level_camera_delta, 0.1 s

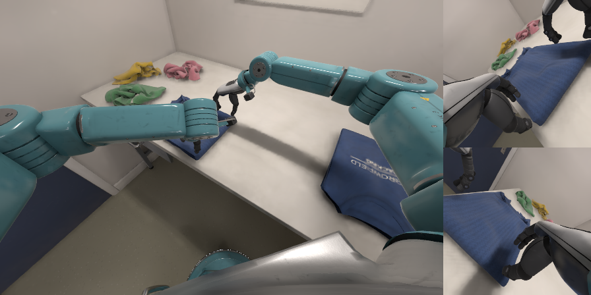R 15 380 490, -5 100 3, -86 -6 50, 52, tips 15 14 124, 21 80 125, 4 80 125. L -103 381 314, -4 100 4, 64 6 -77, 52, tips 15 -13 124, 21 -80 125, 4 -80 125. Base. Head -15 52. Camera 1275, 0 79 62, 100 0 0

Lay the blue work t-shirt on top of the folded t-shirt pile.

R512506508501505501501t500499500i500500500m500500500 L509506509501488500501t500500500i500500500m500500500 B500500500
